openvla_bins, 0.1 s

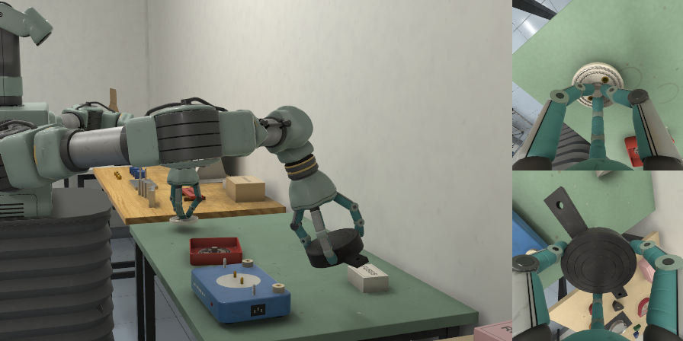R 146 142 1256, 37 91 20, 72 -15 -67, 100, tips 0 -56 147, 51 29 146, -51 29 147. L -216 129 1962, 1 99 16, 95 -6 30, 10, tips 0 13 146, 12 -7 147, -11 -6 146. Base. Camera 489, 0 -99 -16

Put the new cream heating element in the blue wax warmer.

128 128 128 128 128 128 153 128 128 128 128 128 128 128 128 128 133 124 111 130 121 120 0 128 127 127 127 129 127 130 129 126 128 128 128
